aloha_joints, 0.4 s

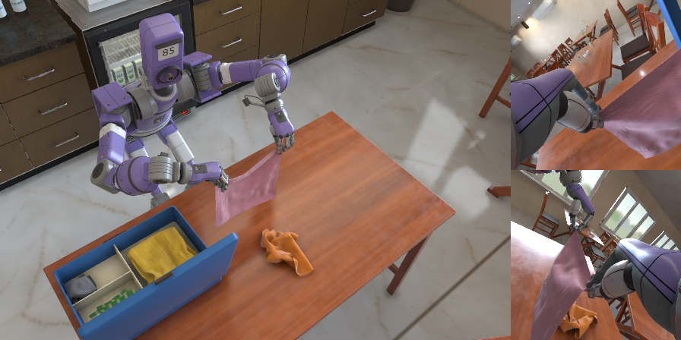R joints 125 34 -47 72 106 -75 -29, 630 -86 322, 16 39 -91, 34 84 42, 0, tips 13 41 126, 22 50 126, 3 48 127, -13 47 122. L joints 149 45 -81 93 77 -76 40, 630 163 322, 21 -4 -98, -96 17 -21, 0, tips 14 -40 125, 22 -50 125, 4 -44 124, -12 -47 121. Torso joints 262. Base. Camera 1401 -586 1486, -49 41 -77, 61 79 3
[2.601, 0.794, -1.412, 1.630, 1.336, -1.323, 0.703, 0.00, 0.014, -0.040, 0.125, 0.022, -0.050, 0.125, 0.004, -0.044, 0.124, -0.012, -0.047, 0.121, 2.175, 0.596, -0.827, 1.252, 1.850, -1.308, -0.509, 0.00, 0.013, 0.041, 0.126, 0.022, 0.050, 0.126, 0.003, 0.048, 0.127, -0.013, 0.047, 0.122, 0.262, 0.000, 0.000, 0.000]

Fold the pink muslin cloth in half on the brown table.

[2.561, 0.787, -1.415, 1.606, 1.321, -1.280, 0.674, 0.00, 0.016, -0.054, 0.120, 0.020, -0.041, 0.122, 0.004, -0.043, 0.123, -0.012, -0.047, 0.121, 2.165, 0.574, -0.841, 1.209, 1.827, -1.302, -0.530, 0.00, 0.017, 0.057, 0.120, 0.020, 0.040, 0.122, 0.004, 0.043, 0.124, -0.013, 0.048, 0.122, 0.262, 0.000, 0.000, 0.000]
